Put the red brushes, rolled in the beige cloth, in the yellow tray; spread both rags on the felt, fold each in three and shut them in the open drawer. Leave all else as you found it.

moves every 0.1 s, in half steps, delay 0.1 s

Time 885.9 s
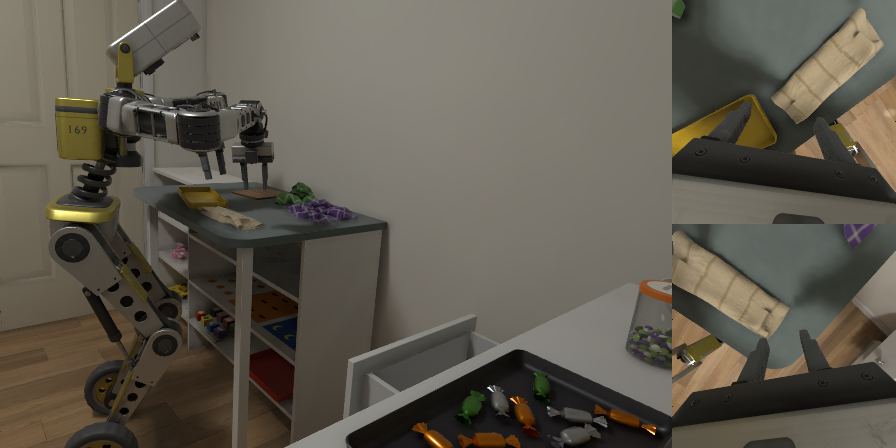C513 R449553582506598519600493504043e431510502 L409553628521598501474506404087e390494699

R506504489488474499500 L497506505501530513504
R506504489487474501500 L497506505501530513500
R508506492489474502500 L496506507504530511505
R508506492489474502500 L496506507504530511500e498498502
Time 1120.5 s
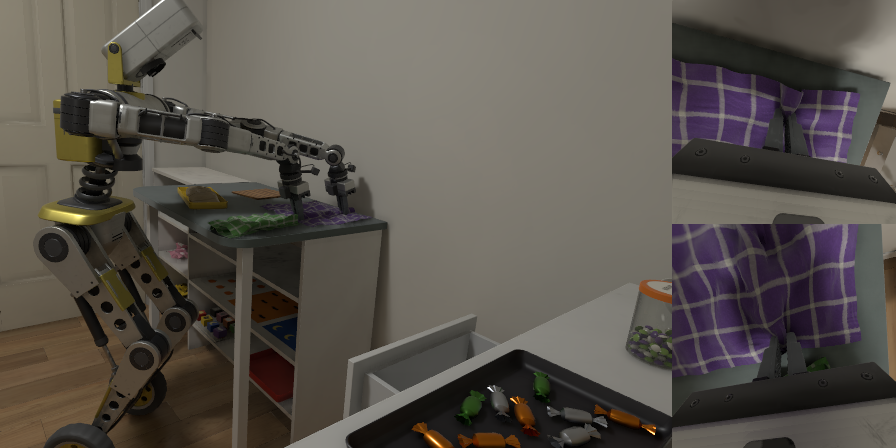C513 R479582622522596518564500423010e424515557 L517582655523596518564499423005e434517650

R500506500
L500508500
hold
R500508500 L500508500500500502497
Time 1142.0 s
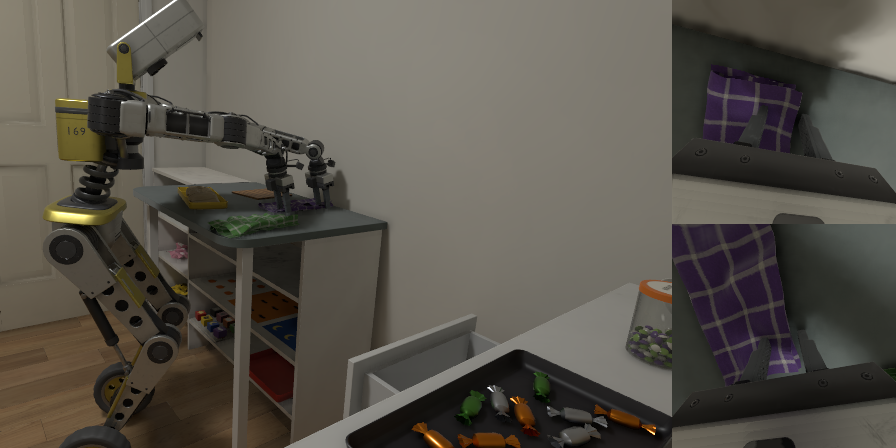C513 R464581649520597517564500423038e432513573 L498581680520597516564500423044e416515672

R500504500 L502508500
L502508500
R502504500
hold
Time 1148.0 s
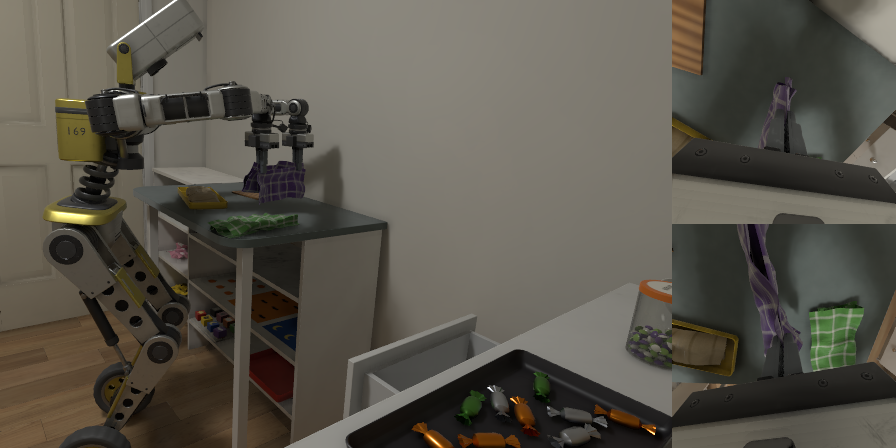C513 R445547631504600504582499443003e438494558 L471547669504600504582499443003e402497694

R478488460494486507500e506494471 L465488472494486507500
R480490463494488507500e505492470 L469490475495488505500
R489494475495492503500e502494482 L481494485495494503500
L493498496498498502500
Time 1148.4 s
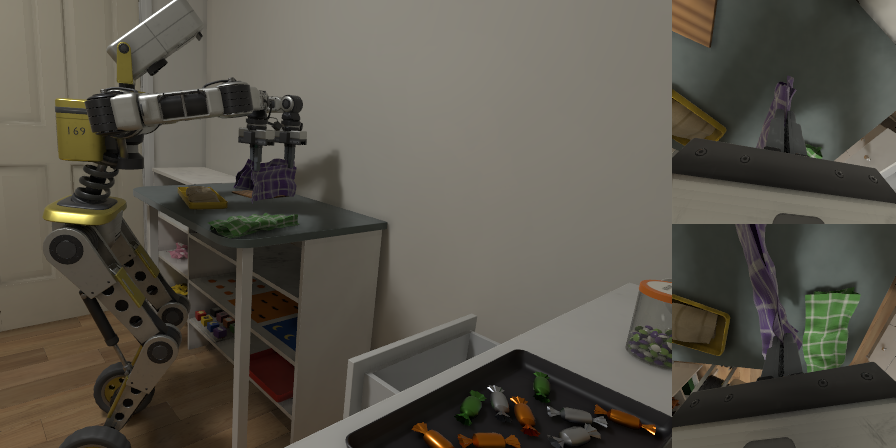C513 R441545623500600501587501451003e439492551 L464545664501600500587500451003e400496696

L500500500
hold
hold
hold
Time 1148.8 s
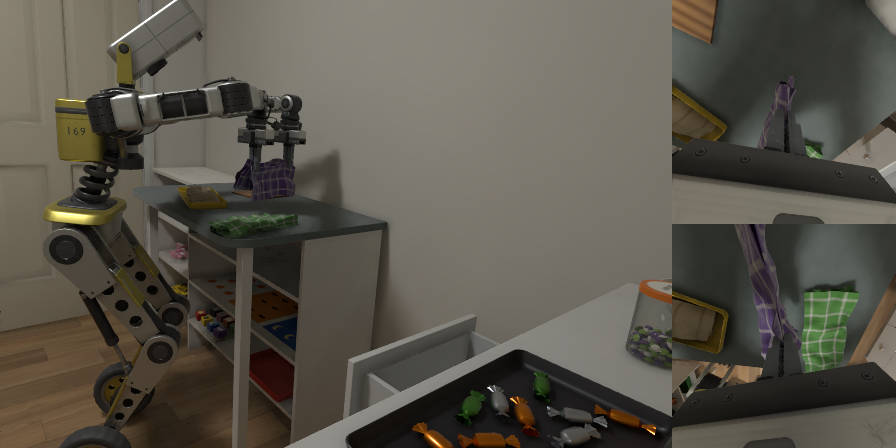C513 R441544623500600500587500451003e439492551 L464545664500600500587500451003e400496697

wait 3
B498500496
B492500486
B484500471
L498498498 B476501457
B470502445
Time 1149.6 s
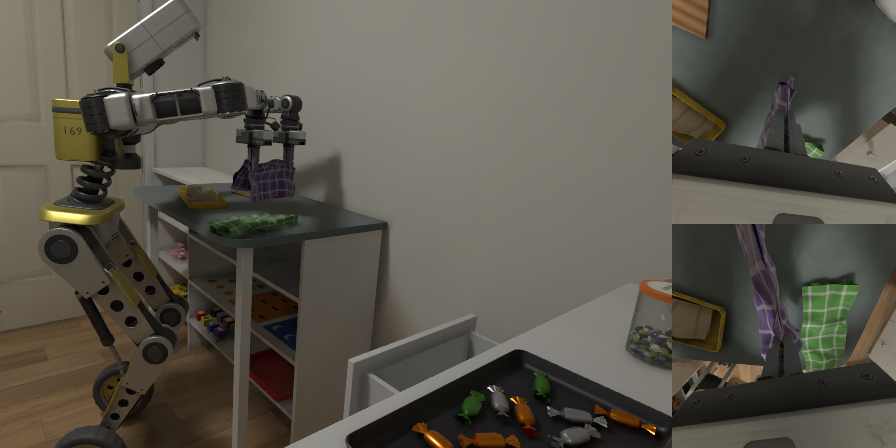C513 R439545618500600500585500448003e434492546 L464545658500600500585500447003e401496694

R498500498 L500498498 B465502436
B462502429
L500498498 B460503425
B459503425
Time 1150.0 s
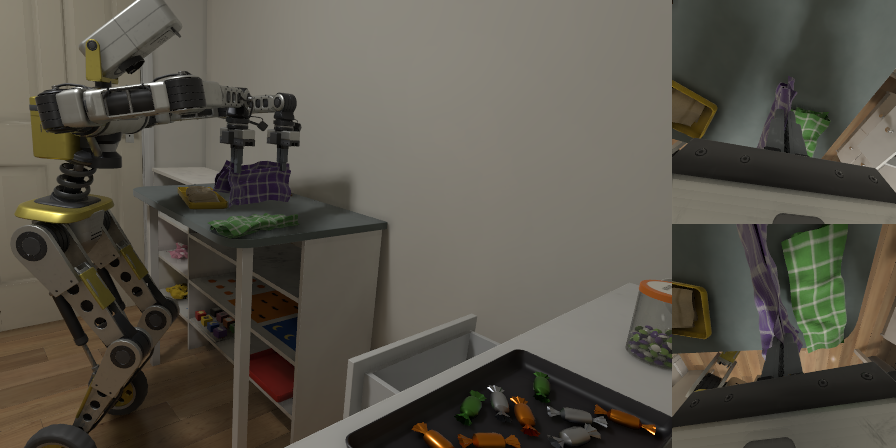C513 R429545599500600500574500433003e411492529 L460545633500600500574500433003e405496680

B461503428
B464502434
B469502442
R500500500 B475501453
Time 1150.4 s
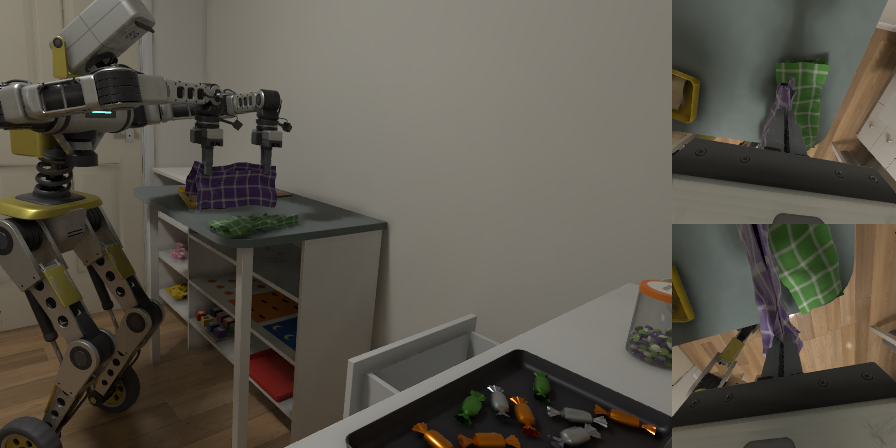C513 R412544579500600500558500419003e380492515 L450544606500600500558500419003e407496663

B482501466
R502500500 L502502502 B489500480
B498500491
R502500502 L501500504 B507500489
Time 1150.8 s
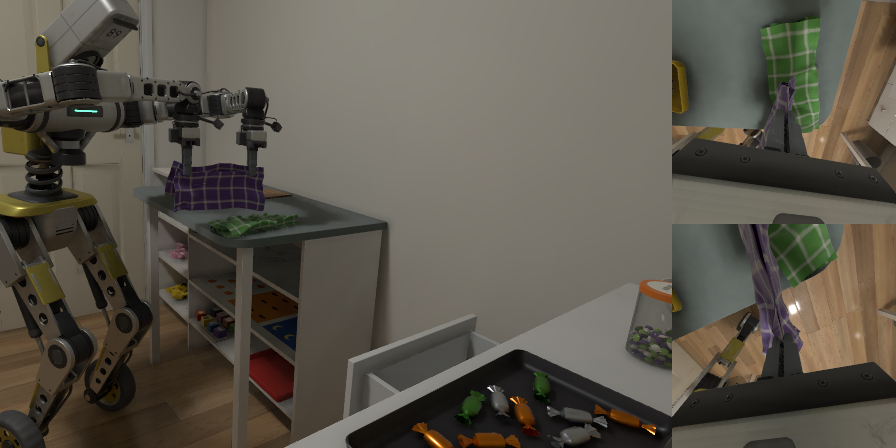C513 R402544571500600500549500413003e363492510 L443544594500600500549500413003e406496655

B516500478
R500502498 L503502497 B524499463
B532498450
R501502496 B539498439
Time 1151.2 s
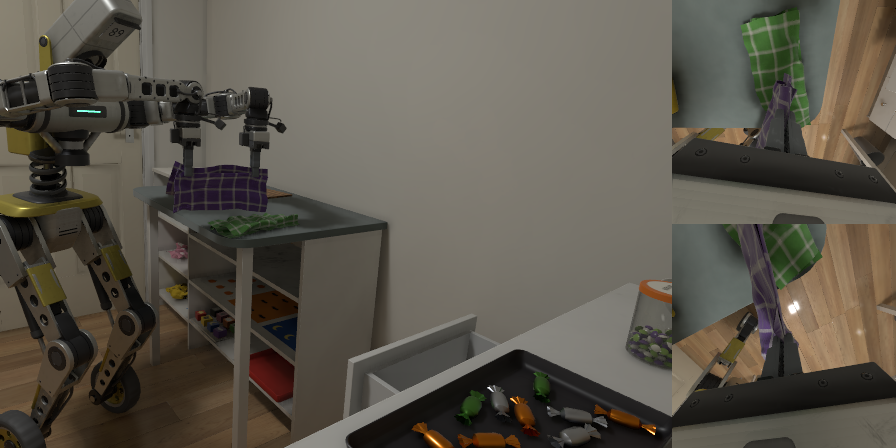C513 R406544563500600500544500410003e363491505 L448544583500600500543500410003e415496647

L500500498 B544497432
R500500498500502500500 L500500498 B547497427
R498500498 B549497424
B549497424
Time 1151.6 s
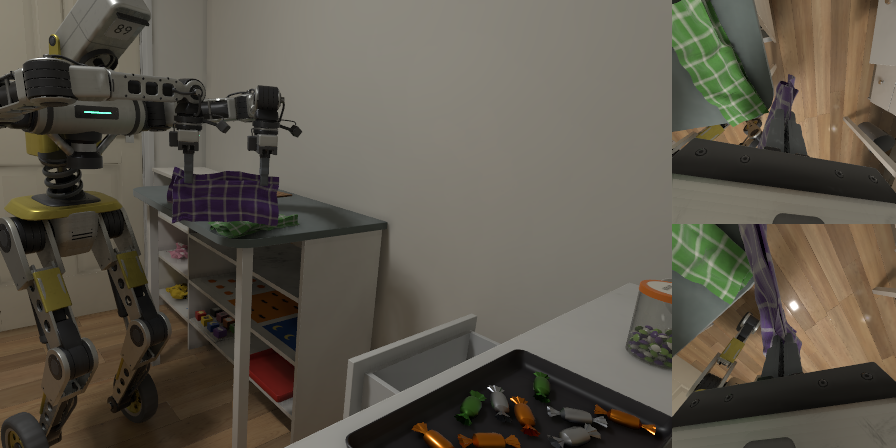C513 R415545535500600500525500403003e361492486 L460545546500600500525500403003e440496615

B547496427
B543497433
B537498442
B530499452
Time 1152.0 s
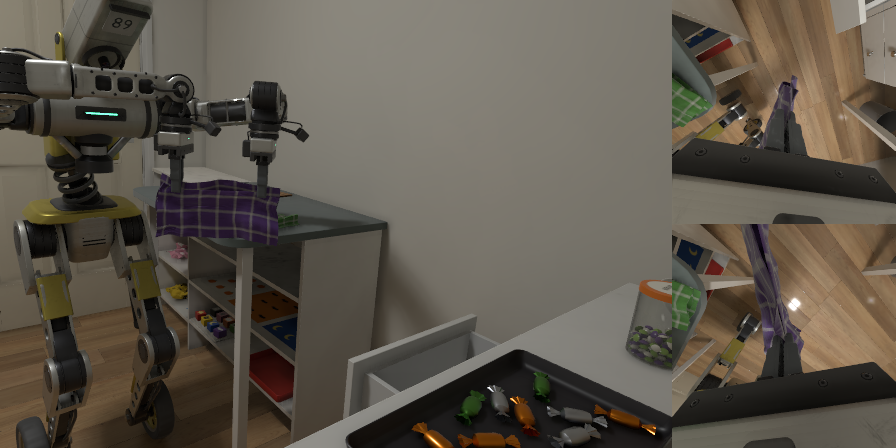C513 R418545502500600500503500400003e355492467 L464545504500600500503500400003e459496576

B523499464
L500498502 B514499478
L501498504 B507500492
R501498504500498500500 B509500499
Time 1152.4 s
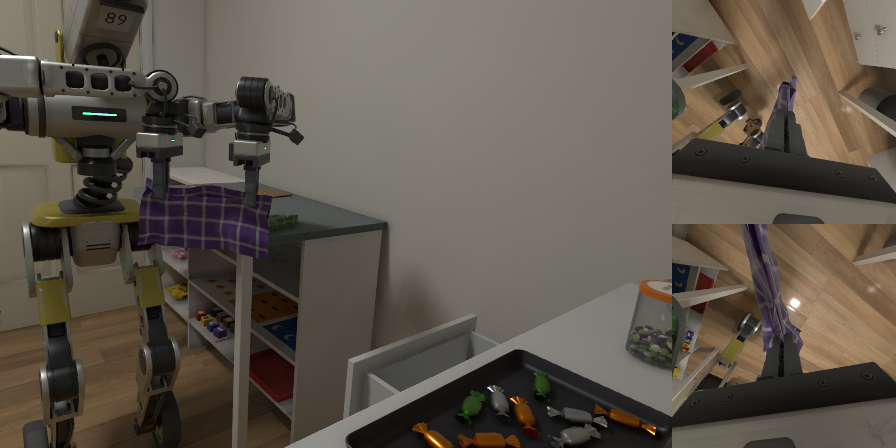C513 R416545485500600500491500400003e350492458 L463545482500600500492500400003e466496554

B522500501
B538500500
B551500500
B558500500
